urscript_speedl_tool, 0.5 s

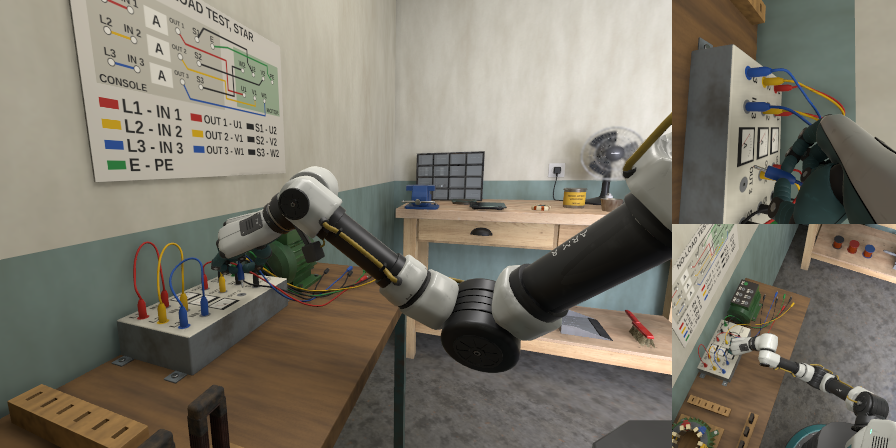R -185 189 601, -29 75 59, -92 -5 -39, 0, tips 18 35 106, 19 55 107, 7 45 62, -10 43 56, -22 41 51. Base. Camera 306, 0 17 99, 100 2 0

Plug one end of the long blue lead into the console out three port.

speedl(in_tool([-0.043, -0.003, 0.060, -0.03, -0.24, -0.15]), a=5)
rq_move(254)
set_thumb([0.002, 0.001, 0.000])
set_index([0.002, 0.002, 0.001])
set_middle([0.000, 0.000, 0.000])
set_ring([0.000, 0.000, 0.000])
set_little([0.000, 0.000, 0.000])
set_base([0.000, 0.000, 0.000])
